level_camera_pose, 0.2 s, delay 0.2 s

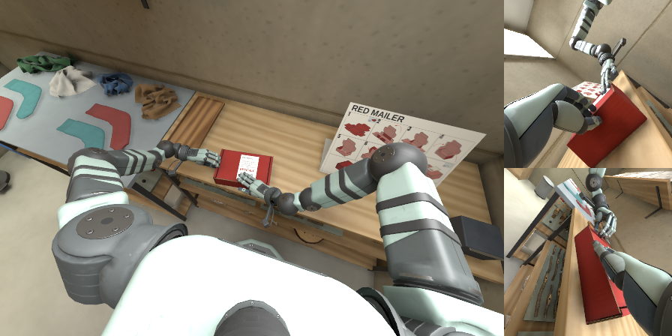R 5 702 250, -17 97 17, -69 -24 68, 25, tips 47 87 62, 22 121 81, 5 129 85, -14 121 83. L -148 664 358, 69 72 -9, -71 70 13, 8, tips 13 -27 105, 17 -49 105, 3 -47 104, -10 -52 102. Base. Head 18 62. Camera 1512, 0 89 46, 100 0 0
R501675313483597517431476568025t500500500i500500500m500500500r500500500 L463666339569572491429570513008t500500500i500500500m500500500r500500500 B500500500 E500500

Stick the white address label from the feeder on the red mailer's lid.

R502676312485598514429479568009t500499501m502488511r497499501 L463666340569572491430570513012t500502500i501496500m500498500r500498500 E501500
